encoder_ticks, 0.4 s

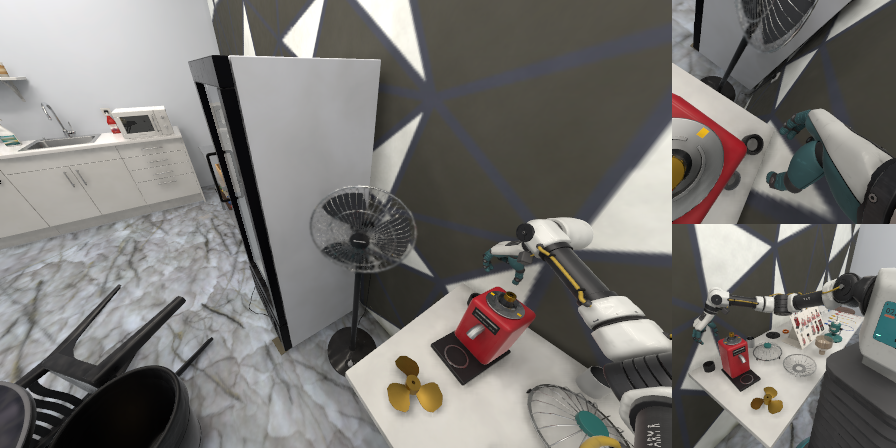R joints 18 65 76 65 -73 -30, 431 -645 204, -12 -21 -97, 96 21 -17, 62, tips 15 8 124, 24 85 125, 7 85 125, -10 40 66, -21 39 59. Torso joints 404. Base. Camera 82 -28 726, 80 -20 -57, -24 -97 0
2257,2789,2914,2793,1220,1711,62,15,8,124,24,85,125,7,85,125,-10,40,66,-21,39,59,404,0,0,2048

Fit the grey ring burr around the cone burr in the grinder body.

2180,2812,2806,2974,1316,1387,62,15,8,124,24,85,125,6,85,125,-10,41,66,-21,40,58,404,0,0,2048
